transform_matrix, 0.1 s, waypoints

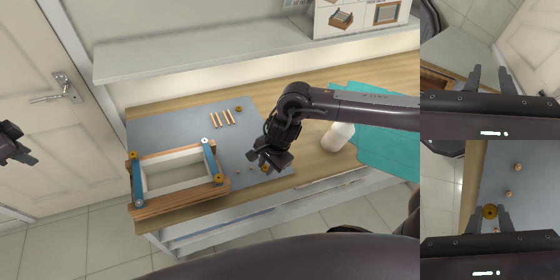R 386 -286 57, 0 0 -100, 95 33 0, 27. L 528 360 200, 17 0 -99, 85 51 14, 32. Base. Head -16 54. Camera 126 -20 657, 56 -16 -81, -28 -96 0
right matrix: -0.325 0.946 -0.002 0.386 0.946 0.325 -0.001 -0.286 0.000 -0.002 -1.000 0.057; gripper: 0.027
left matrix: -0.499 0.850 0.166 0.528 0.862 0.507 -0.003 0.360 -0.087 0.142 -0.986 0.200; gripper: 0.032
base: 0.000 0.000 0.000
head: -0.280 0.939

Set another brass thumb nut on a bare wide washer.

right matrix: -0.437 0.898 0.059 0.381 0.899 0.438 0.002 -0.262 -0.024 0.054 -0.998 0.089; gripper: 0.024
left matrix: -0.499 0.850 0.172 0.527 0.862 0.506 -0.001 0.359 -0.088 0.148 -0.985 0.200
head: -0.278 0.935
